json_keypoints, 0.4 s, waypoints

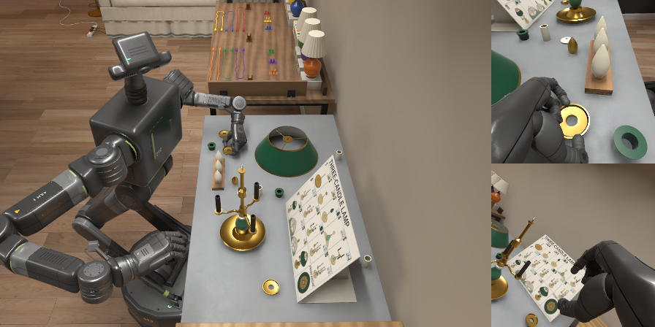R 322 -373 341, 36 54 -76, 42 64 65, 28, tips 15 17 124, 15 76 126, 7 44 74, -10 41 66, -21 39 59. L 152 376 4, -36 -38 -85, -73 68 0, 30, tips 16 -16 108, 16 -78 108, 6 -44 65, -9 -41 58, -21 -40 53. Base. Camera 681 -864 1197, -24 69 -69, 94 33 0
{"right": {"points": [279.5, -438.1, 432.0, 312.5, -388.2, 325.3, 332.3, -358.0, 356.2], "thumb": [15.3, 17.3, 124.4], "index": [14.9, 75.8, 125.6], "middle": [6.6, 43.8, 73.8], "ring": [-9.8, 40.7, 65.7], "little": [-21.2, 39.3, 59.3]}, "left": {"points": [194.7, 421.7, 106.0, 133.6, 392.9, 3.7, 170.3, 358.5, 3.9], "thumb": [15.7, -15.7, 107.8], "index": [16.1, -78.5, 108.5], "middle": [6.2, -43.6, 65.3], "ring": [-9.4, -40.8, 57.6], "little": [-21.2, -40.1, 52.6]}, "base": [0.0, 0.0, 0.000]}

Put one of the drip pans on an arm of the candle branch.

{"right": {"points": [279.5, -437.9, 432.3, 312.4, -388.0, 325.6, 332.2, -357.9, 356.3], "thumb": [15.1, 17.1, 124.4], "index": [14.9, 75.9, 125.6], "middle": [6.6, 43.4, 73.1], "ring": [-9.8, 40.7, 65.8], "little": [-20.9, 39.4, 59.4]}, "left": {"points": [204.3, 411.0, 155.7, 148.7, 377.0, 53.4, 174.4, 352.9, 53.5], "thumb": [15.7, -22.0, 106.7], "index": [16.9, -71.1, 106.8], "middle": [6.1, -44.6, 63.5], "ring": [-10.4, -41.7, 56.8], "little": [-21.3, -41.5, 50.9]}, "base": [0.1, 0.0, 0.000]}
